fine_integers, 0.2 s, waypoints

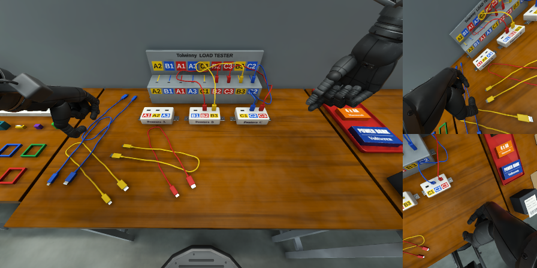R 469 -252 212, -29 64 -71, 30 -64 -70, 10, tips 15 29 124, 15 65 125, 6 43 74, -10 40 66, -21 39 60. L 458 281 150, -1 0 -100, -99 14 1, 15, tips 17 -26 107, 17 -68 107, 7 -43 74, -10 -40 66, -21 -40 59. Base. Head 0 36. Camera 200 0 423, 65 0 -76, 0 -100 0
46886,-25208,21219,-23155,-5103,2073,991,1527,2906,12406,1505,6461,12549,618,4333,7441,-1013,4018,6594,-2112,3897,5999,45802,28072,14953,20540,-23697,-39,1455,1725,-2596,10674,1720,-6775,10729,654,-4327,7382,-956,-4006,6561,-2100,-3959,5903,0,0,0,-3,6269

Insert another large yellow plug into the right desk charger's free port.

46916,-25157,21225,-23159,-5104,2073,1029,1533,2918,12406,1488,6431,12545,610,4344,7463,-1021,4014,6575,-2154,3912,5942,45794,28030,10074,20536,-23696,-12,1440,1716,-2573,10670,1787,-6775,10724,653,-4325,7390,-961,-3997,6558,-2076,-3962,5909,8,-9,3,-30,6266
